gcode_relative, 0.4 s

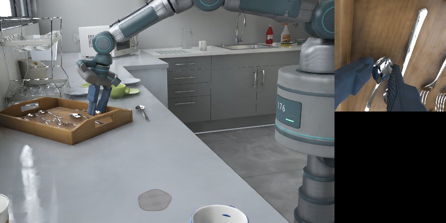R 815 -208 41, 24 -7 -97, 77 62 14, 27. Camera 867 1045 371, -24 -93 -27, -97 26 -3

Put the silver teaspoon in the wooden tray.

G91 G1 X-0.3 Y-0.4 Z-13.1 A0.0 B0.0 C0.0 S0.0
